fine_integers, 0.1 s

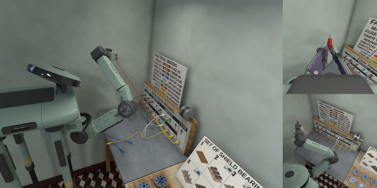R 528 256 547, 62 72 -32, 76 -65 0, 11. Base. Camera 186 -874 867, 40 79 -46, 90 -42 7
52774,25587,54683,-20192,-9214,-14484,1075,0,0,0

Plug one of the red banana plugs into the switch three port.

52670,26116,55083,-20019,-9200,-14548,0,0,4,2
